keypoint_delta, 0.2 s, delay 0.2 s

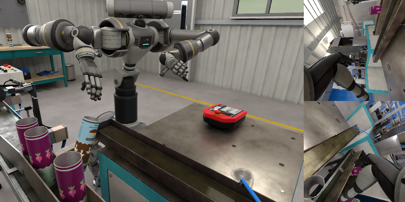R -209 220 652, -25 96 -12, 72 10 -69, 81, tips 13 -10 103, 18 89 104, 3 89 106, -11 91 102, -24 88 86. L 157 220 886, 67 52 -53, 33 42 84, 81, tips 13 10 103, 18 -89 104, 3 -90 105, -11 -90 102, -24 -88 86. Camera 530, 1 35 93, 100 -2 0

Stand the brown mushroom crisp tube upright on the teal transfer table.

R502522534480491467509502508t500500501i500500500m500500500r500500500l501500500 L471537504520449454470465475
